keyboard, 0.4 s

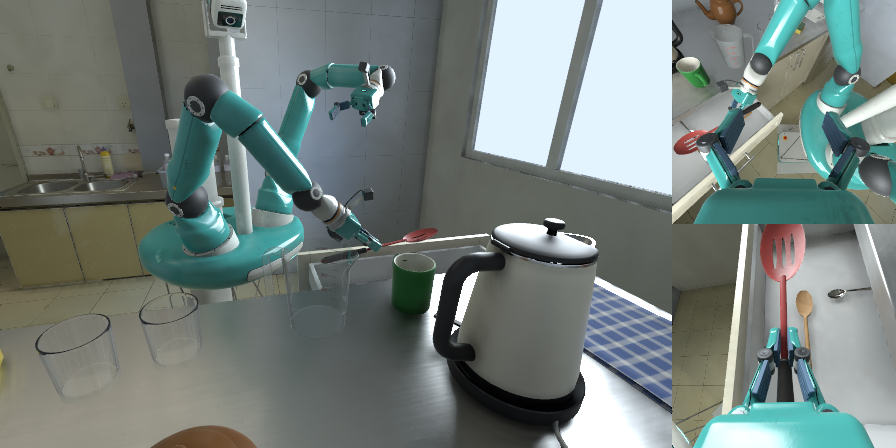R 104 359 794, 72 64 27, 25 14 -96, 8. L 29 55 973, -52 51 -68, -83 -13 54, 96. Camera 525, 0 36 93, 100 -1 0

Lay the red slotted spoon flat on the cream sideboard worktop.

R> a34 r66 s57 i2 e4 l3 x8
